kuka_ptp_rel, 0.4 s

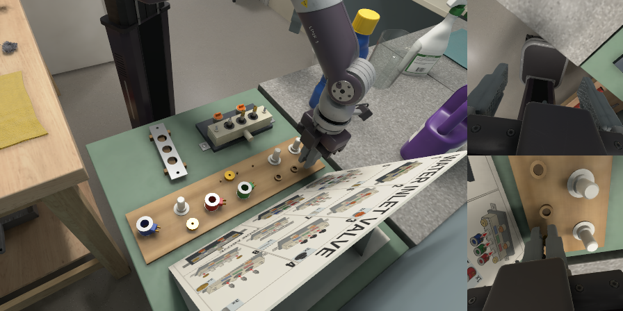R joints 9 73 12 47 0 48 110, 594 -272 42, 0 0 -100, -88 47 0, 8. L joints -22 29 14 107 0 29 22, 411 49 186, 0 0 -100, 0 -100 0, 94. Torso joints 837. Base. Camera 580 -714 536, -22 57 -79, 87 49 11

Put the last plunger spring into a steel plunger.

R: PTP_REL {A1 1.68, A2 -20.55, A3 8.54, A4 19.15, A5 0.40, A6 -6.97, A7 -9.32}
R: GRIP(0.3)
L: PTP_REL {A1 -0.03, A2 0.03, A3 -0.03, A4 -0.05, A5 -0.01, A6 0.07, A7 0.04}
